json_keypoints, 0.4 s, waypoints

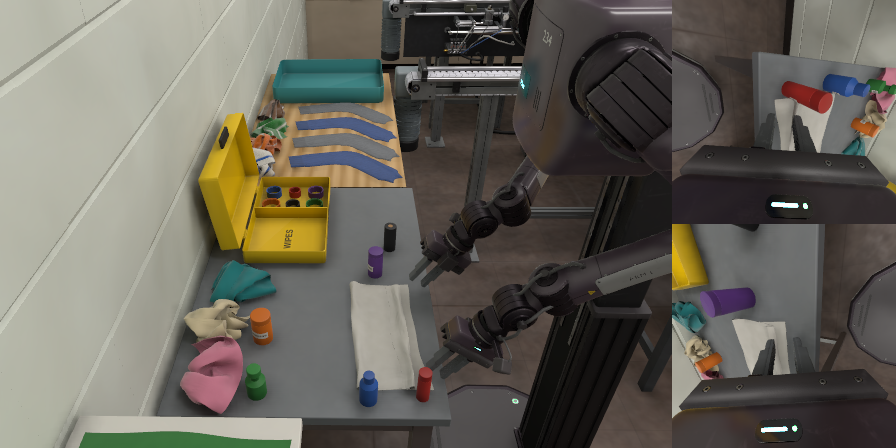R 271 -103 43, 57 1 -82, -82 0 -57, 25. L 257 165 42, 57 0 -82, 82 0 57, 25. Base. Camera 424 869 905, 4 -81 -59, -100 -4 -2
{"right": {"points": [203.2, -104.5, 141.6, 289.6, -103.1, 55.4, 252.6, -103.2, 30.0]}, "left": {"points": [188.9, 164.9, 140.8, 275.8, 164.8, 55.0, 238.9, 164.6, 29.4]}, "base": [0.0, 0.0, 0.000]}

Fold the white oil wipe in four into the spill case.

{"right": {"points": [182.9, -104.8, 195.9, 269.4, -103.6, 109.7, 232.4, -103.7, 84.2]}, "left": {"points": [173.2, 164.8, 195.2, 260.1, 164.7, 109.5, 223.3, 164.5, 83.9]}}
